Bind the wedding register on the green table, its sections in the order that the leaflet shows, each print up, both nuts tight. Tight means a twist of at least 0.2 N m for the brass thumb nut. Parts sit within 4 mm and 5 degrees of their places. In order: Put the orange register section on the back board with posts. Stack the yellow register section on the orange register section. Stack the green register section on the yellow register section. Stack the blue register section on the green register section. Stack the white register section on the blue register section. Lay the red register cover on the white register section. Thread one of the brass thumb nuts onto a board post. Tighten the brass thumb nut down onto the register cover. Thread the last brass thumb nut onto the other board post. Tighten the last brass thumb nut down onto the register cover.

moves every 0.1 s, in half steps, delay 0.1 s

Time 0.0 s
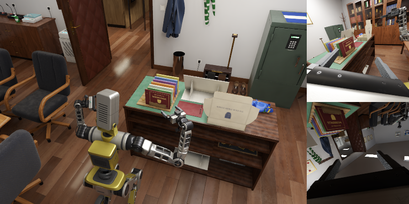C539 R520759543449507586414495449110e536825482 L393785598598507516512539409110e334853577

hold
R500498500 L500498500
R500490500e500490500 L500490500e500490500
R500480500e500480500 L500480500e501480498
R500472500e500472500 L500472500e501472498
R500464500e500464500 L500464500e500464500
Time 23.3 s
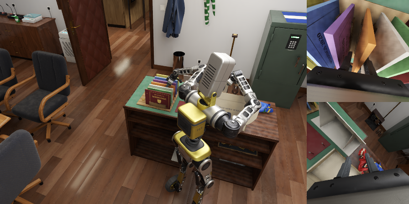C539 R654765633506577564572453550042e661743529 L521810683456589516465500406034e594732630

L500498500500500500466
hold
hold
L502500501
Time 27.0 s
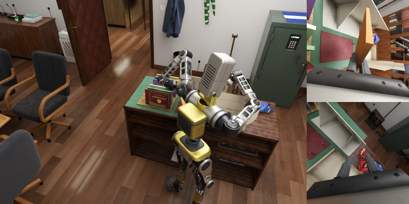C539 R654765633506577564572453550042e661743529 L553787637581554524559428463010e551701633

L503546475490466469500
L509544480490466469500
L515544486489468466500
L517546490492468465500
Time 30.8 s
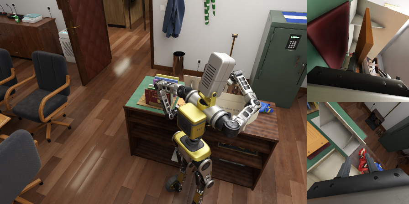C539 R654765633506577564572453550042e661743529 L566828634573504568502400503010e506763625

L500506500497500505500
L500508500497500508500
L500510500
hold
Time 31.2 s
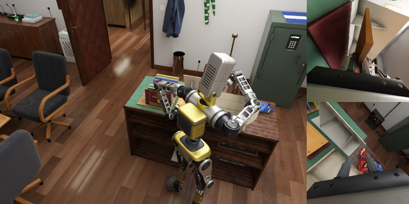C539 R654765633506577564572453550042e661743529 L566829634573503568501400503010e506763625

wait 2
L500506500
L500500500500500507500
L499496502502500504500
L496496502
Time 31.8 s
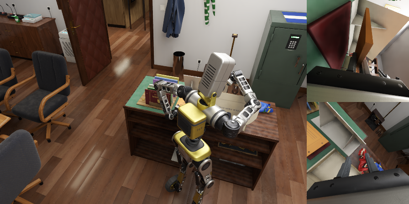C539 R654765633506577564572453550042e661743529 L566829634573504568502400503010e506763625

L496498502
hold
hold
L503500499
L507500497
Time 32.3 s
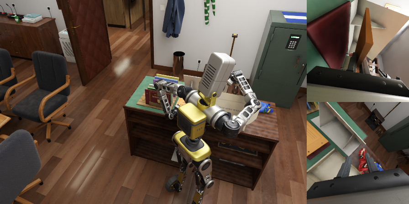C539 R654765633506577564572453550042e661743529 L566828634573504568503400503010e506763625

hold
hold
L498498499
L497498498
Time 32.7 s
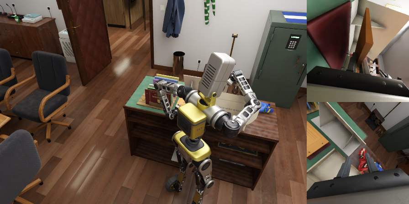C539 R654765633506577564572453550042e661743529 L566829634573505568504400503010e506763625

L497498498
hold
L501498503
L503498507
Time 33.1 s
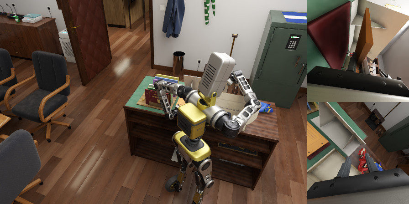C539 R654765633506577564572453550042e661743529 L566829634573505568504400503010e506763625

L503498507
hold
L500498500
L499498497
L498502496500498500500
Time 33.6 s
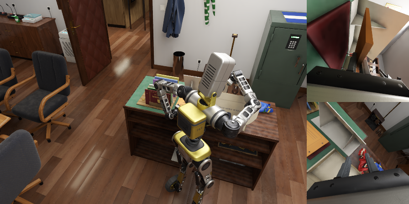C539 R654765633506577564572453550042e661743529 L566828634573505568504400503010e506762625

L499504497499500502500
L500504500499500502500
L500504500497500501500
hold
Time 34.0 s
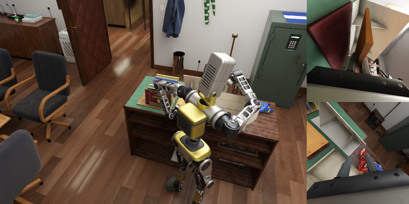C539 R654765633506577564572453550042e661743529 L566830634573507568505400505010e506762625

L500500500
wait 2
L500498500501500498504
hold
L500500500500500500510
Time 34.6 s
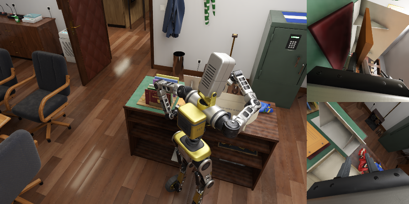C539 R654765633506577564572453550042e661743529 L566830634573508568505400506010e506762625

L500500500502500501507
L500498500502500501513
hold
hold
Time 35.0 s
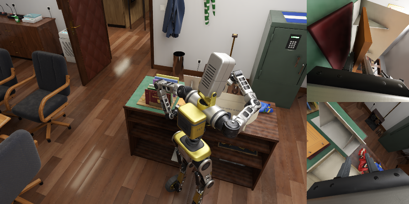C539 R654765633506577564572453550042e661743529 L566830634573508568506400505033e506762625

hold
L500500500500500500516
hold
L500500500500500500515
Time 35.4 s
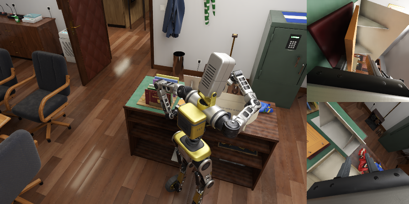C539 R654765633506577564572453550042e661743529 L566830634573508568506400506049e506762625

hold
L498500499500500500512
hold
L497500498500500500503
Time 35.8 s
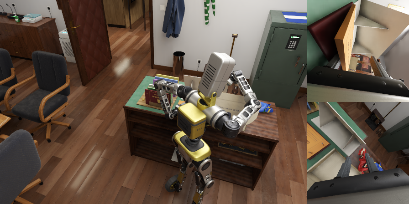C539 R654765633506577564572453550042e661743529 L566830634573508568506400506080e506762625

L493498493
L486500488
L478500480
L472500473
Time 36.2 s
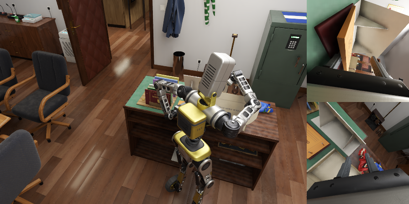C539 R654765633506577564572453550042e661743529 L562830631573508568506400506080e506762625

L470500470
L467498470
L472486473
L478474480499500502500
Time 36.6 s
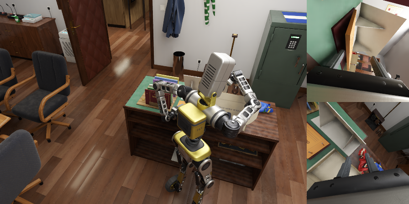C539 R654765633506577564572453550042e661743529 L556829625573509568506400506080e504762623

L491458492495500504500
L507448505493500507500
L522454520492500509500
L532468532493500507500
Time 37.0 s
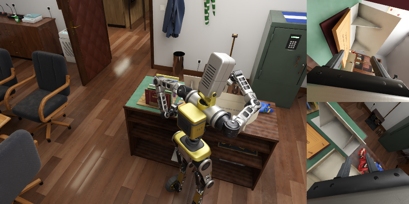C539 R654765633506577564572453550042e661743529 L557819626572516567512401511080e508751629

L535490534495500507500
L534510531497500505500
L524528521
L512540511
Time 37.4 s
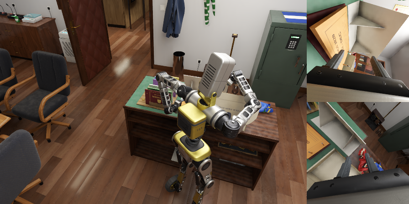C539 R654765633506577564572453550042e661743529 L564820632572520567515402514080e510748631

L504540505
L502534501
L500522500
L498508499
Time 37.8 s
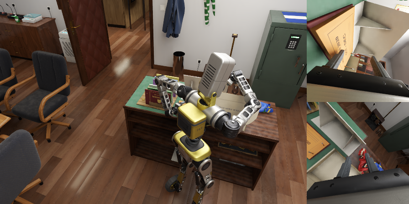C539 R654765633506577564572453550042e661743529 L565828633572520567515402513080e508755629

L496488495499502502500
L490468490497502505500
L482454487499506509500
L475446483501512513500
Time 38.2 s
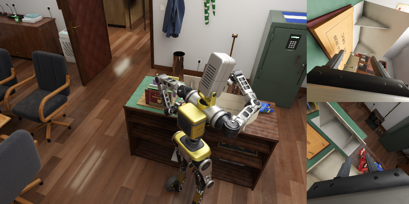C539 R654765633506577564572453550042e661743529 L562820630573525564520403514080e510747632

L468450480502522518500
L462458478503530524500
L460464480505536528500
L463466484507538529500
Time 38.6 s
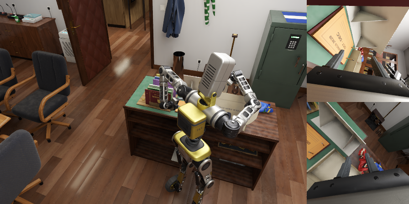C539 R654765633506577564572453550042e661743529 L554812626579536549538408506080e520731637

L468466490507538529500
L475464497505538528500
L482464505505540528500
L489464512505540528500
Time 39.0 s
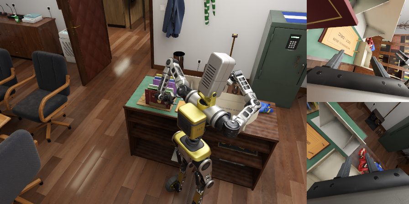C539 R654765633506577564572453550042e661743529 L548804626581552527557419487080e536716638

L494464520507538529500
L498466528508538527500
L502470533508538527500
L503474538507538529500
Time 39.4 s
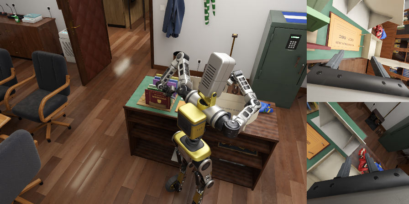C539 R654765633506577564572453550042e661743529 L547796631572569507566434465080e556705635

L503478546507538529500
L502482550507538529500
L501486554508540527500
L501490559508540527489
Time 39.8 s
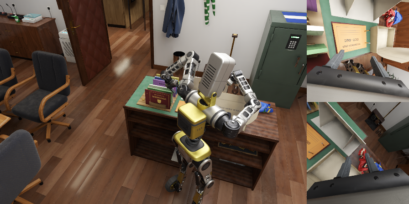C539 R654765633506577564572453550042e661743529 L548792642555583491565451441080e573702630

L501494562508538527500
L501494566508538527467
L499494568508538527500
L499496568508538527489
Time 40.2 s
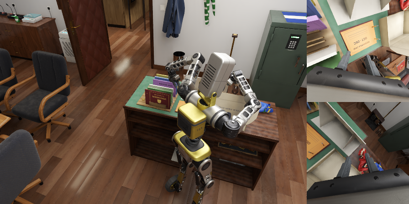C539 R654765633506577564572453550042e661743529 L548790657532593483552468421045e583707628

L501496569508538527500
L502494572509540528500
L500494570509540528500e522528500
L500492570509538528500e516526501
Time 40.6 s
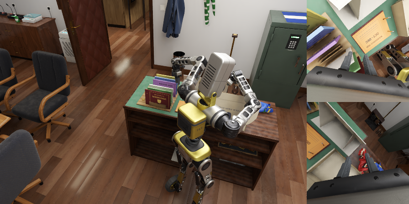C539 R654765633506577564572453550042e661743529 L548789674502599484528484405034e589714628

L502492572509538528500e516528501
L502492572509538528500
L503492573511538527500
L503490573512538528500
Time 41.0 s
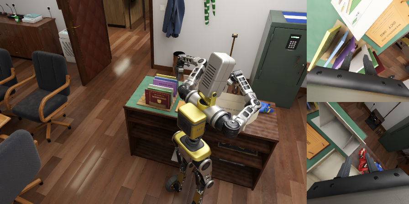C539 R654765633506577564572453550042e661742529 L549787688480598493504494400034e591721629

L506490572512538528500
L510490573511538527500
L509492567509534526500e497526508
L508494559510530521500
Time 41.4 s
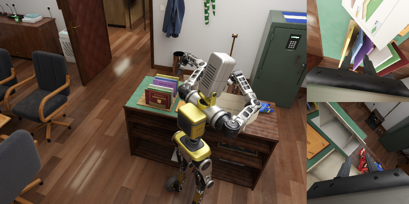C539 R654765633506577564572453550042e661743529 L551785706459591511474500403034e592728630

L506494543507522515500
L505494525505514511500
L502498511
hold
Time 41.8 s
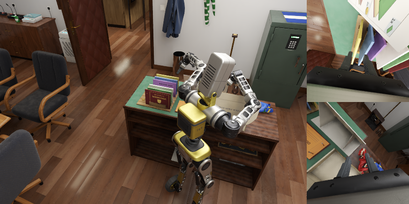C539 R654765633506577564572453550042e661743529 L552784711455587517465500406034e592731631

hold
L493508503
L487520505
L473536511
